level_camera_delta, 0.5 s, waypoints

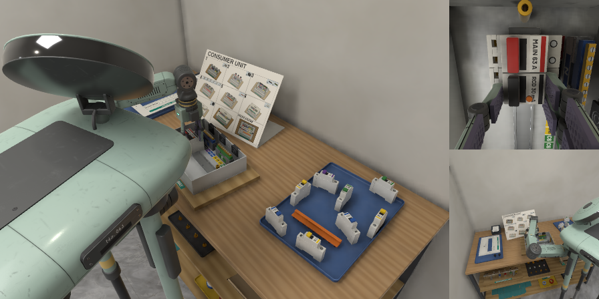R -149 729 981, 0 100 1, 84 0 54, 44. Base. Camera 829, -2 63 78, 100 4 0

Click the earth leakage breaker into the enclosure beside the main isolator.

R500499500499500500511 B500500500
